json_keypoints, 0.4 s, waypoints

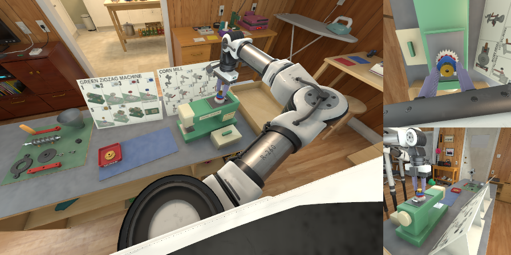R 718 -323 258, 0 1 -100, 97 25 0, 35. Base. Camera 241 -21 672, 57 -17 -80, -29 -96 0
{"arm": {"points": [717.8, -323.7, 378.2, 691.0, -329.7, 258.1, 744.4, -315.9, 258.2]}, "base": [0.0, 0.0, 0.000]}

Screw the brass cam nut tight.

{"arm": {"points": [717.7, -322.7, 377.5, 706.7, -348.1, 257.5, 729.0, -297.6, 257.5]}, "base": [0.0, 0.1, 0.000]}
